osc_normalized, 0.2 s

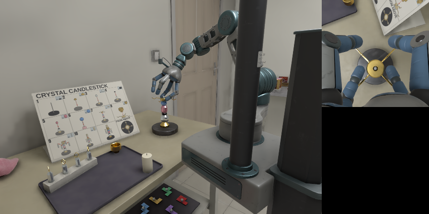R 506 40 212, 10 61 -79, 61 -67 -44, 68, tips 0 -43 158, 43 0 157, 0 44 157, -44 0 157. Base. Camera -323 558 421, 82 -51 -28, -54 -84 -4

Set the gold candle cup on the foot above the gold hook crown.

[0.000, -0.001, 0.125, -0.022, -0.017, 0.028, 0.27, 0.000, 0.016, 0.000, -0.023, 0.000, -0.002, 0.000, -0.019, -0.006, 0.014, 0.000, -0.001, 0.000, 0.000, 0.000]
